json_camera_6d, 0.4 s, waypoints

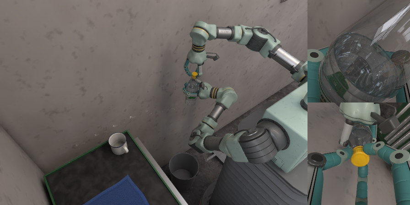R 208 -148 1186, 2 67 74, -71 53 -46, 25, tips 0 -19 146, 22 3 145, -12 16 145. L 178 -87 1298, -86 -23 45, 8 -95 -31, 11, tips 0 12 140, 16 -8 140, -10 -4 139. Camera 1041, -4 -66 -75
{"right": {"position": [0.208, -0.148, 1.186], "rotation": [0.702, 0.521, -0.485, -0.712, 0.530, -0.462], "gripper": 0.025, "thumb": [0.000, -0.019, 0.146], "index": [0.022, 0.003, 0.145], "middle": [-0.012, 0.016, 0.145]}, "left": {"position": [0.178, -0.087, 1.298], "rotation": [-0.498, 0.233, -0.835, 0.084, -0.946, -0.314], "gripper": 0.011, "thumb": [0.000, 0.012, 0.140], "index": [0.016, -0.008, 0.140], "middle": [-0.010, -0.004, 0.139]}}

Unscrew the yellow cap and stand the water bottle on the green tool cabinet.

{"right": {"position": [0.209, -0.148, 1.185], "rotation": [0.784, 0.450, -0.427, -0.620, 0.588, -0.519], "gripper": 0.010, "thumb": [0.000, -0.002, 0.137], "index": [-0.006, 0.002, 0.134], "middle": [0.001, -0.003, 0.134]}, "left": {"position": [0.178, -0.087, 1.298], "rotation": [-0.499, 0.223, -0.838, 0.080, -0.951, -0.300], "gripper": 0.000, "thumb": [0.002, 0.006, 0.137], "index": [-0.006, 0.007, 0.126], "middle": [0.006, -0.012, 0.134]}}
